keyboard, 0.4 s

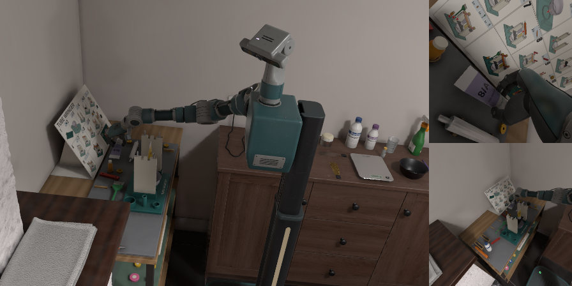R -346 1123 1742, 7 93 35, -100 6 5, 28, tips 15 25 124, 24 70 125, 6 68 125, -10 41 57, -22 41 53. Base. Camera 1194, 5 52 85, 99 -10 0

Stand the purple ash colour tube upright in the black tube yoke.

> d26 r75 s26 k9 e8 j14 x15 ring 0 1 -1 little 0 0 -1
